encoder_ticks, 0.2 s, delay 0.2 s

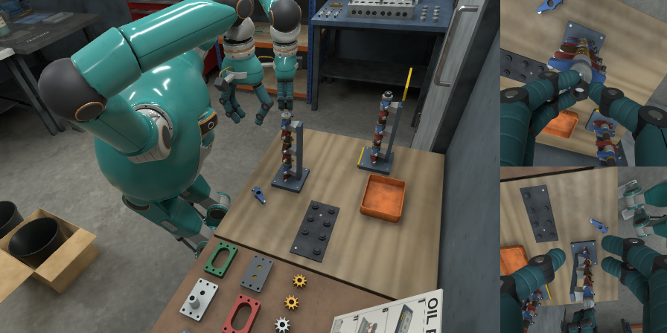R joints 28 140 29 110 -34 95 66, 330 -252 382, 1 0 -100, -91 41 -1, 34, tips 0 -26 146, 12 25 147, -12 25 147. L joints 160 34 -107 88 -39 77 159, 411 -66 298, -1 0 -100, 4 100 0, 7, tips 0 12 144, 12 -12 146, -12 -13 147. Torso joints 406. Base. Camera 431 -844 780, -14 72 -68, 99 9 -10
2369,3646,2374,3300,1666,3124,2804,34,0,-26,146,12,25,147,-12,25,147,3874,2435,831,3046,1601,2927,3853,7,0,12,144,12,-12,146,-12,-13,147,406,0,0,2048

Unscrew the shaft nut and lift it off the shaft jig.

2370,3645,2374,3300,1666,3123,2804,34,0,-26,146,12,25,147,-12,25,147,3879,2436,836,3031,1607,2944,3846,0,0,7,142,12,-8,145,-12,-8,145,406,0,0,2048
